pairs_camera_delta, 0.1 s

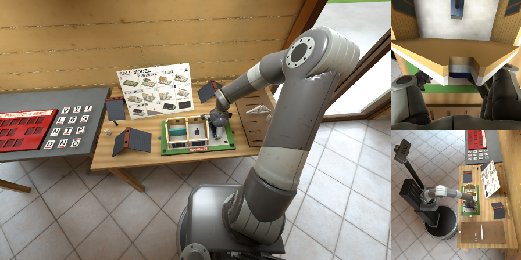R 121 -3 937, -5 53 85, -9 -85 52, 81, tips 0 -56 176, 30 42 178, 0 48 178, -30 42 178. Base. Head 1 57. Camera 811, 0 -55 -83

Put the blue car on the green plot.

position x=-2 y=+3 z=+2 rotation rx=+0.4 ry=+2.2 rz=-1.5 grip=-15 thumb thumb_x=+0 thumb_y=+2 thumb_z=+0 index index_x=+0 index_y=+0 index_z=+0 middle middle_x=+0 middle_y=-4 middle_z=+0 ring ring_x=+0 ring_y=+0 ring_z=+0 | base forward=+0 left=+0 turn_left=+0.0
